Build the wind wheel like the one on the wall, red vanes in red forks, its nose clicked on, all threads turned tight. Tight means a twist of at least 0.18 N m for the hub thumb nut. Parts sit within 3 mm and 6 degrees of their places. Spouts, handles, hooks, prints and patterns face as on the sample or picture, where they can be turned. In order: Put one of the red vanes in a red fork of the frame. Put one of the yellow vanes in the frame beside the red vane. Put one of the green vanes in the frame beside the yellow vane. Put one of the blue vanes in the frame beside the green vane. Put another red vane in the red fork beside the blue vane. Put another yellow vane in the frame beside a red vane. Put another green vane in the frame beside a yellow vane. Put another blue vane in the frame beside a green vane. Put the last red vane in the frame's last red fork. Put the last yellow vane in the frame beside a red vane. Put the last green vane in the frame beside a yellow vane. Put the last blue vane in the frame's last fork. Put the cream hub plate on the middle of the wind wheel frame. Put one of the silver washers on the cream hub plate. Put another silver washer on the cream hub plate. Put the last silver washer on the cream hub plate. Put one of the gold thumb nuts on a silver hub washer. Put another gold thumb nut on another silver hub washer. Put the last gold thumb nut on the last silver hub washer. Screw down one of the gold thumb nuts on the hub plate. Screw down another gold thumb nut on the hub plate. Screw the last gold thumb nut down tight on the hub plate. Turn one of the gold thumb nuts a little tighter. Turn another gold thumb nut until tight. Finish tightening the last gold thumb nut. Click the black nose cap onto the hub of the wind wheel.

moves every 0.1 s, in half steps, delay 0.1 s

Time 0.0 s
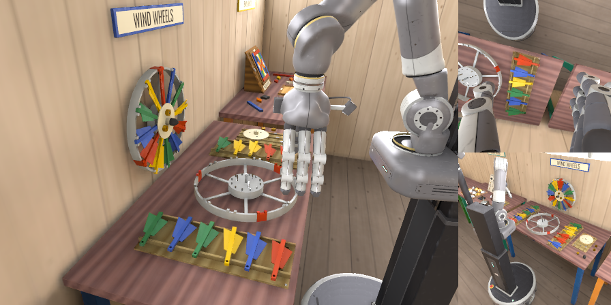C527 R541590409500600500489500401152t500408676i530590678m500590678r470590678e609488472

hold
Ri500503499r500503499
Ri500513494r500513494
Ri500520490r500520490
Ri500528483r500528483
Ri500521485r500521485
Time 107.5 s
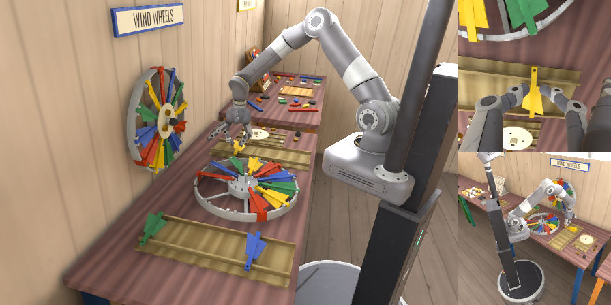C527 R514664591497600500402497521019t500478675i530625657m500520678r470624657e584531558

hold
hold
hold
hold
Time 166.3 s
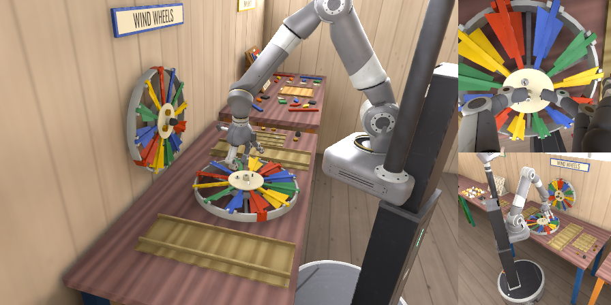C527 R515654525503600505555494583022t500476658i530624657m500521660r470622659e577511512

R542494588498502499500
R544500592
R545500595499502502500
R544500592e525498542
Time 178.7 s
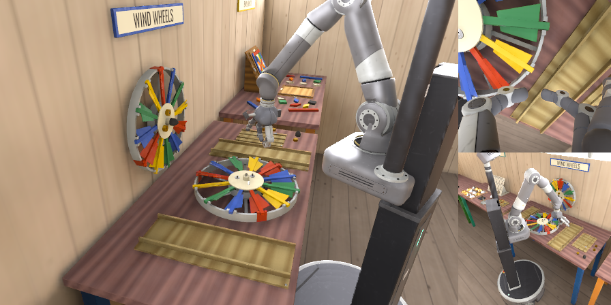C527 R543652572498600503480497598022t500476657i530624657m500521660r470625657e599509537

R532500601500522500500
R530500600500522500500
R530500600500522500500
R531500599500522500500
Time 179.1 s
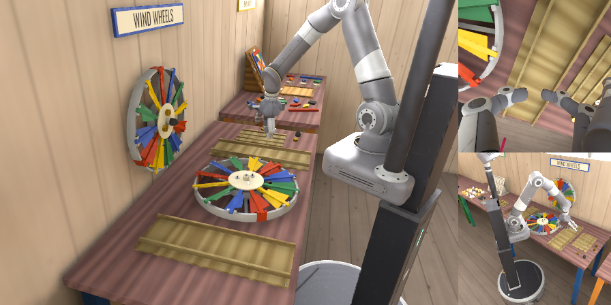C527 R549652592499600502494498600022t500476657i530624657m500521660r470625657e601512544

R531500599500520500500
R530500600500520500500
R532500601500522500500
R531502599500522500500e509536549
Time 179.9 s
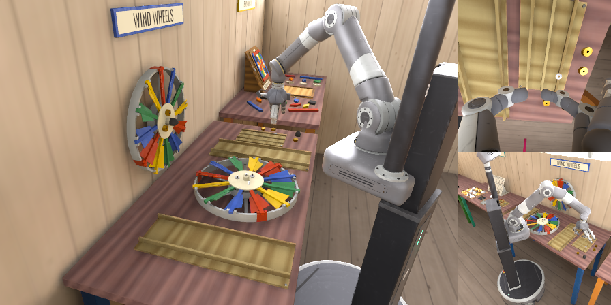C527 R564654636500600500527500596022t500476657i530624657m500521660r470625657e603528565

R522562566503514499500
R514562547503510499500
R506552529502506501500
R504538514
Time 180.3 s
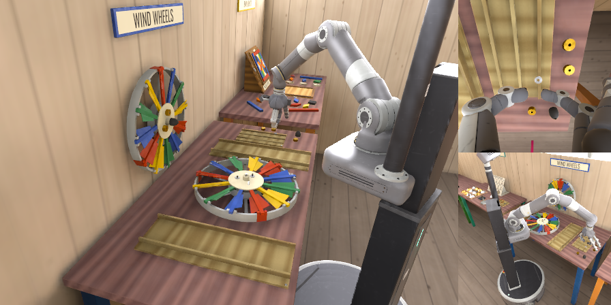C527 R568667651501600499537500593022t500476657i530624657m500521660r470625657e602542576

R501524503
R499512497
hold
hold
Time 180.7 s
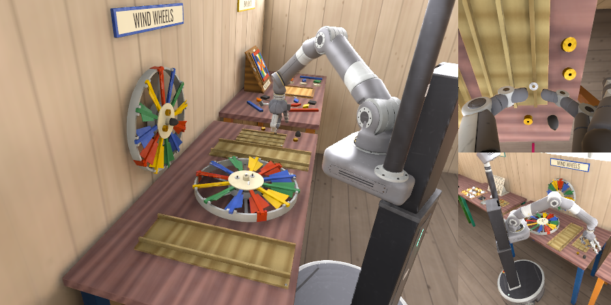C527 R569673652500600500538500592022t500476657i530624657m500521660r470625657e601546579

hold
hold
R500504500
R500510500
R498516499
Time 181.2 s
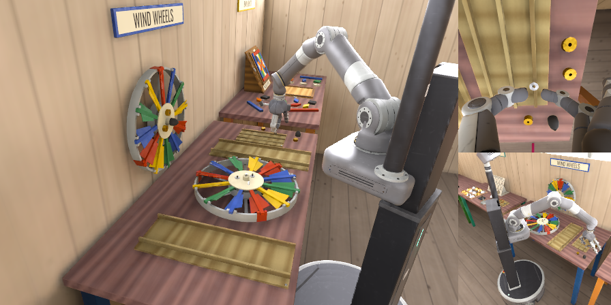C527 R569673652500600500538500592022t500476657i530624657m500521660r470625657e601546579

R497520501
R500518500
R500512500
R500506500
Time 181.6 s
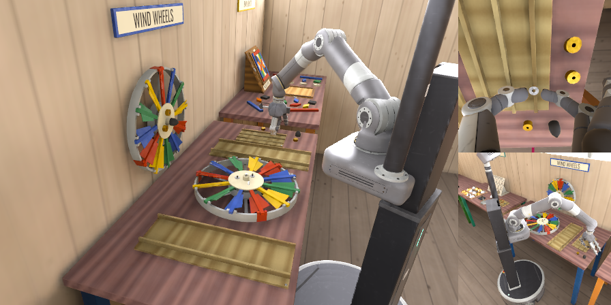C527 R569677652500600500538500592022t500476657i530624657m500521660r470625657e601549580

hold
hold
Rt500505501m500495500
hold
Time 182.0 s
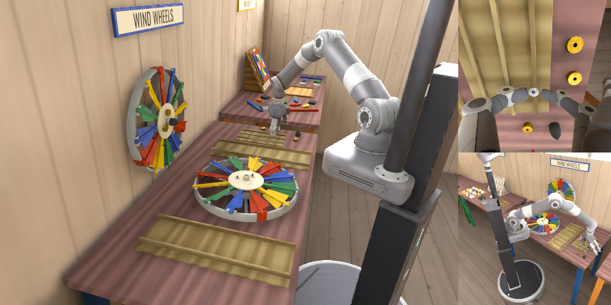C527 R569678652500600500538500592022t500476657i530624657m500521660r470625657e601549580

Rt500505500m500495500
Rt500504500m500495500
Rt500503500m500495500
Rt500499499m500499499
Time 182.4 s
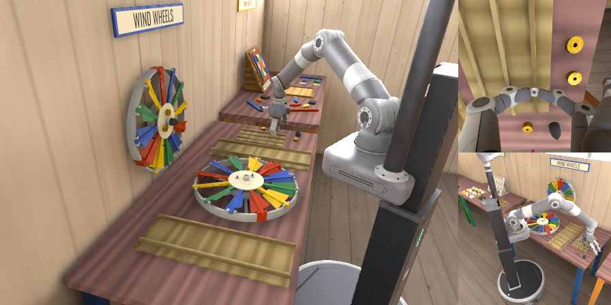C527 R569678652500600500538500592011t500481658i530624657m500516661r470625657e601549580

Rt500500498i500498502m500497498r500497502
Rt500501498i500495505m500496497r500493506
Ri500493506m500497498r500493506
Rt500503499i500492506m500496499r500492506
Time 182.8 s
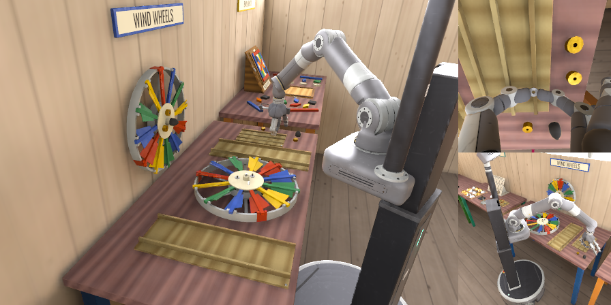C527 R569678652500600500538500592009t500481657i530622659m500514659r470620660e601549580

Ri500492506r500492506
Ri500492506r500492506
Ri500492505r500492505
R501492498i500492505m500496498r500492505
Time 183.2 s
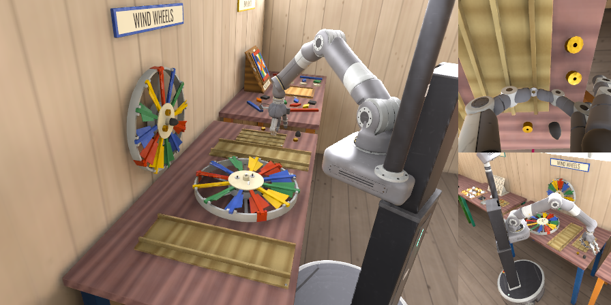C527 R569678652500600500538500592009t500481658i530612667m500514660r470611667e601549580

R499478497i500492505r500493504
R496460491500496500500i500492504r500493504
R492446477500490500500
R487434458500484500500
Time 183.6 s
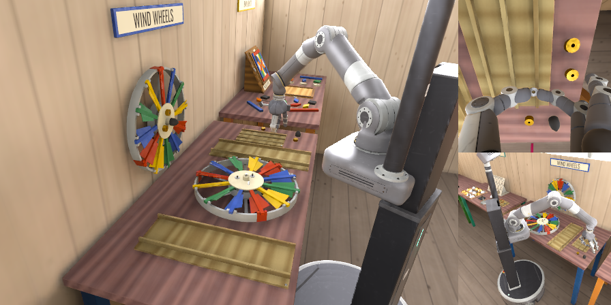C527 R568671651500600500536500593009t500481658i530601673m500514660r470602673e601546578

R482426439500478500500
R477432427500472500500
R474448416498468499500
R472468408497466501500e512450454
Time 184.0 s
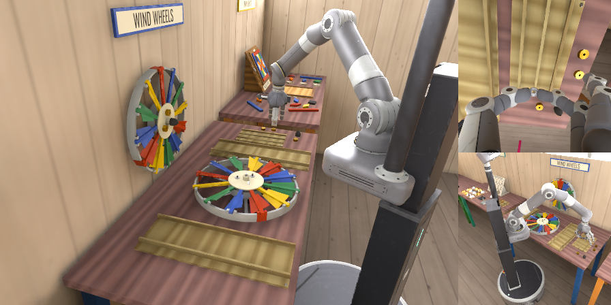C527 R563657636499600501518499598009t500481658i530600674m500514660r470601674e603531568

R469486401499464502500e510458458
R469496397500462500500e503462458
R467500396498462499500
R467500396497462501500
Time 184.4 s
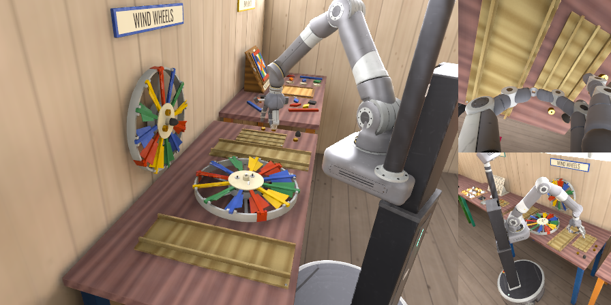C527 R556653614499600501489499599009t500481658i530600674m500514660r470600674e604520557

R468500394499460502500
R468500394499460502500
R467500396499462502500
R467500396500462500500
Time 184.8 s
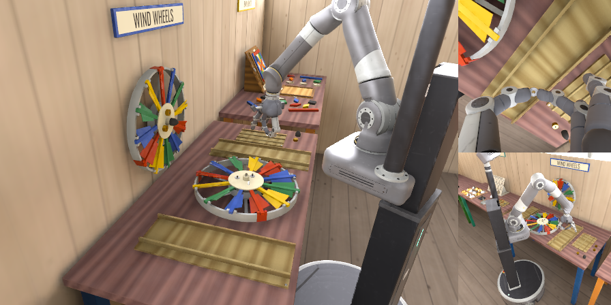C527 R549654591497600501460498591009t500481658i530600674m500514660r470600674e603514548

R467500396500462500500
R469500397499462502500
R469500397499462502500
R467500396502460501500
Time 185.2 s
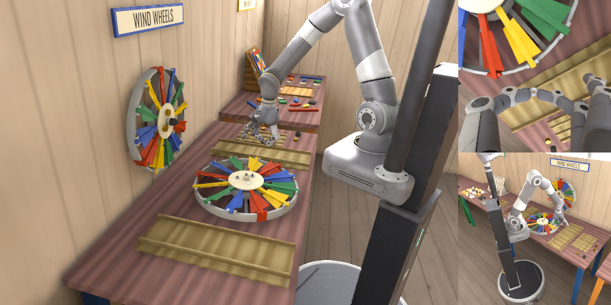C527 R542654568497600500434497575009t500481658i530600674m500514660r470600674e601509539

R468500394502460501500
R467500396500462500500
R467500396499462502500e486498480
R467500396499462502500
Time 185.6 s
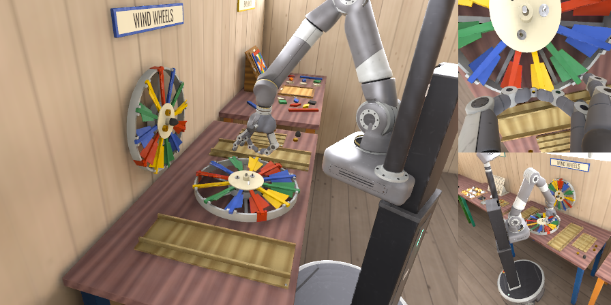C527 R534654544496600501415496552009t500481658i530600674m500514660r470600674e597507531

R469500397502462501500
R469502397502460501500
R468506399501462503500
R471516410499468502500
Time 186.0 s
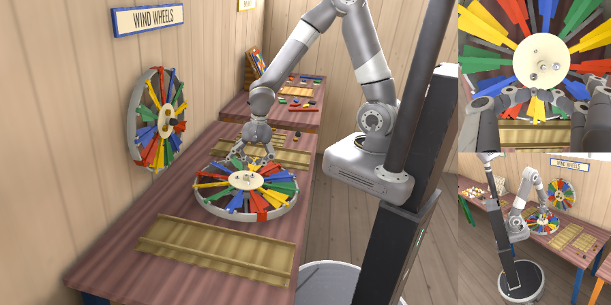C527 R527654521495600501403495524009t500481658i530600674m500514660r470600674e592507526

R478530430500474500500
R485536454500482500500
R495532476499492502500
R500520493499498502500
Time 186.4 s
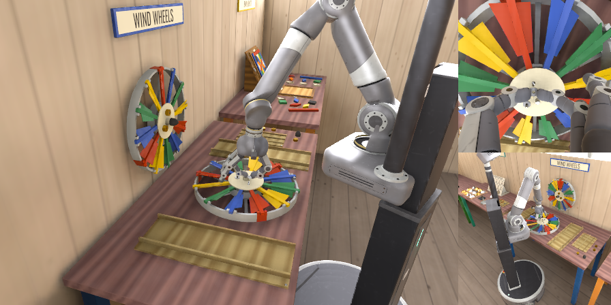C527 R522661507495600500400495506009t500481658i530600674m500514660r470600674e583511523

R501508498
hold
hold
hold
hold
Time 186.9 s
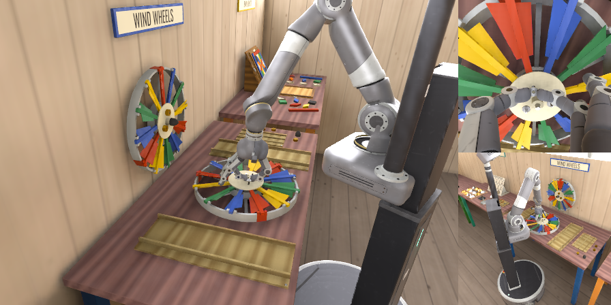C527 R522662507494600500400494506009t500481658i530600674m500514660r470600674e580512523

R501502503
R501506503
R500508500
R500510500
R500512500
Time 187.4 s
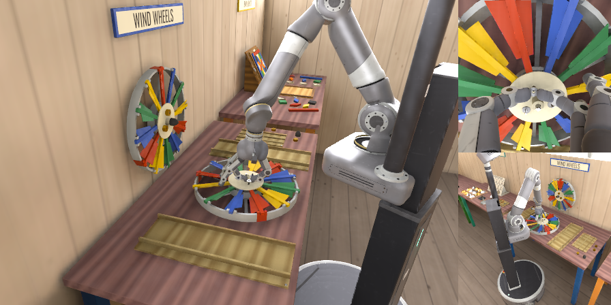C527 R522664507494600500400494506009t500481658i530600674m500514660r470600674e579513523

R500512500
R500510500
R500506500
R502504501
